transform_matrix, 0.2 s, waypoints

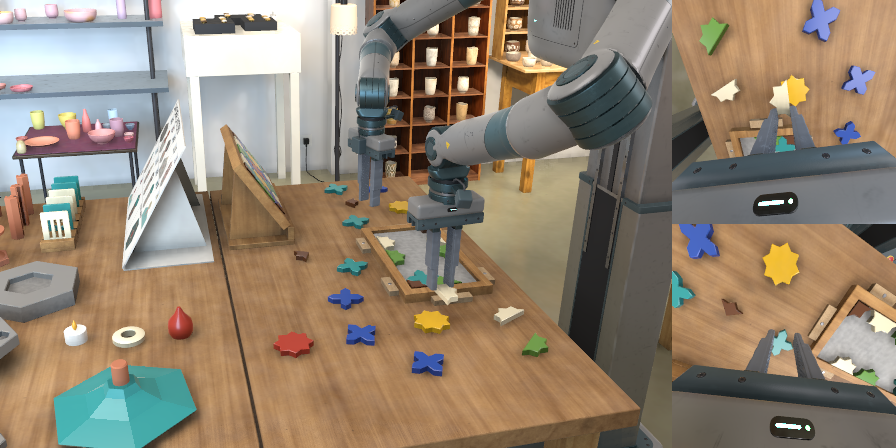R 432 -234 64, 0 0 -100, -33 95 0, 35. L 429 227 74, 0 0 -100, 100 8 0, 23. Base. Camera 893 1299 683, -22 -89 -40, -97 24 1
right matrix: -0.945 -0.326 0.003 0.432 -0.326 0.945 -0.002 -0.234 -0.002 -0.003 -1.000 0.064; gripper: 0.035
left matrix: -0.077 0.997 0.002 0.429 0.997 0.077 0.000 0.227 0.000 0.002 -1.000 0.074; gripper: 0.023
base: 0.000 0.000 0.000

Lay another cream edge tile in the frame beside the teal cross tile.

right matrix: -0.874 -0.485 0.002 0.432 -0.485 0.874 -0.001 -0.321 -0.001 -0.002 -1.000 0.064
left matrix: -0.033 0.999 0.000 0.435 0.999 0.033 0.000 0.143 0.000 0.001 -1.000 0.075; gripper: 0.000
